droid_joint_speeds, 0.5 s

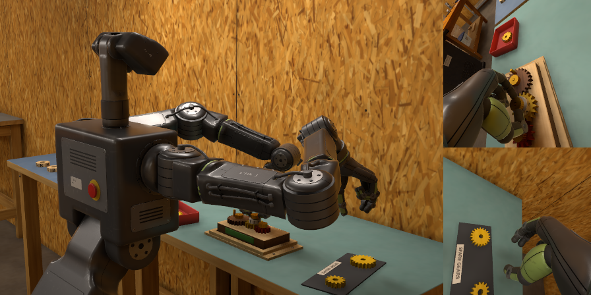R joints 89 86 -74 125 -115 82 -122, 426 -395 1040, 4 -2 -100, 94 -35 4, 42, tips 16 19 124, 24 75 125, 7 75 125, -10 40 66, -21 39 60. L joints 100 -18 -115 58 110 -109 172, 440 -51 926, -1 -1 -100, 22 -97 1, 10, tips 17 -29 105, 18 -65 107, 6 -44 70, -10 -40 62, -21 -39 56. Torso joints 401. Base. Camera -696 -1158 1453, 66 72 -20, 74 -67 0

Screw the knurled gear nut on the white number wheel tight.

[0.00, 0.00, 0.00, 0.00, 0.00, 0.00, 0.00, 0.56, 0.000, 0.000, 0.000, 0.000, 0.000, 0.000, 0.000, 0.000, 0.000, 0.000, 0.000, 0.000, 0.000, 0.000, 0.000, -0.03, 0.06, 0.11, 0.17, -0.23, -0.02, -0.14, 1.00, 0.000, 0.000, 0.000, 0.001, 0.002, 0.000, 0.000, 0.000, -0.008, 0.000, -0.001, -0.006, -0.001, 0.000, -0.005, 0.000, 0.000, 0.000, 0.000]
